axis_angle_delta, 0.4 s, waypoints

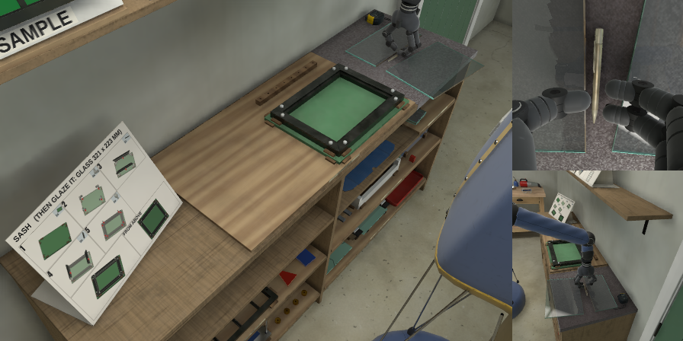R 601 -893 28, 0 -1 -100, -97 26 0, 14, tips 0 -19 159, 15 17 160, -15 17 160. Base. Camera 163 823 1124, 37 -58 -73, -84 -54 0

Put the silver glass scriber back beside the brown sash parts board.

position: -0.2 0.1 -1.9; rotation: -0.13 0.76 0.64 0.3; gripper: 1.5; thumb: 0.0 0.0 0.1; index: 0.0 0.1 0.0; middle: 0.0 0.1 0.0
base: 0.0 0.0 0.0
